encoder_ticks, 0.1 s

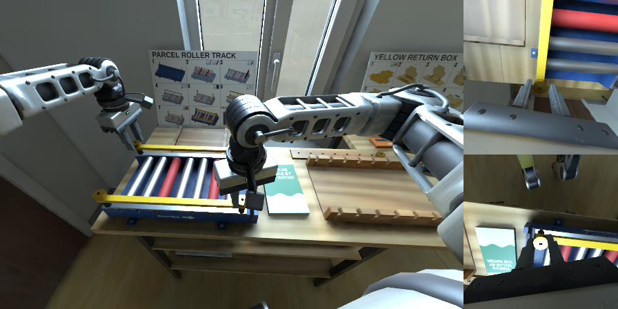R joints 81 40 -83 129 -95 95 -92, 317 -110 101, 0 0 -100, -1 100 0, 25. L joints 94 10 -108 38 -74 83 -92, 611 147 101, 0 0 -100, -88 47 0, 35. Torso joints 420. Base. Head -17 44. Camera 119 -24 447, 69 -21 -69, -29 -96 0
2964,2500,1101,3513,963,3127,999,25,3120,2162,823,2478,1206,2995,1004,35,420,0,0,2048,1855,2543

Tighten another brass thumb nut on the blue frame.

2952,2499,1113,3514,958,3137,1312,17,3122,2161,815,2477,1214,2992,1313,35,420,0,0,2048,1854,2543
